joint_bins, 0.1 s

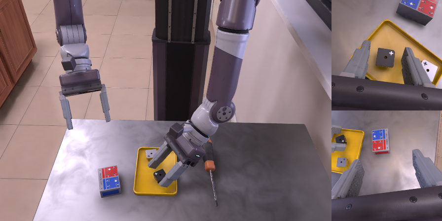R joints 16 30 78 62 -45 -39 -171, 497 -212 136, 66 27 -70, 38 -93 0, 82. L joints -11 89 11 62 118 35 22, 565 -26 35, 39 -59 -70, -84 -55 -1, 54. Torso joints 938. Camera 1011 16 660, -74 -5 -67, -8 100 1

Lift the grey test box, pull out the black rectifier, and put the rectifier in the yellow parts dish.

128 128 128 128 128 128 128 223 128 123 130 132 130 129 125 146 128
